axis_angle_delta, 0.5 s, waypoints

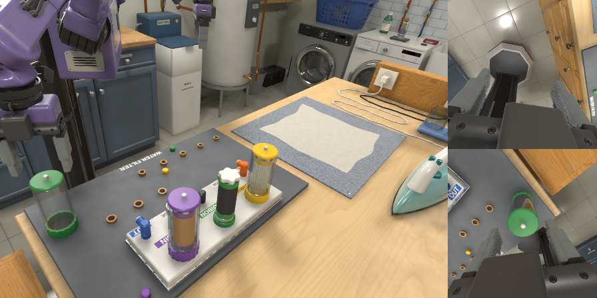R 47 -662 178, 0 0 -100, -100 -4 0, 69. L 417 -75 247, 0 0 -100, 0 -100 0, 94. Base. Camera 244 -1114 509, 23 79 -56, 97 -22 8

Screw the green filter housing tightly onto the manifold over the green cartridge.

right position: -0.1 0.0 -6.4; rotation: -0.81 0.55 -0.22 0.2
left position: 0.0 0.0 0.0
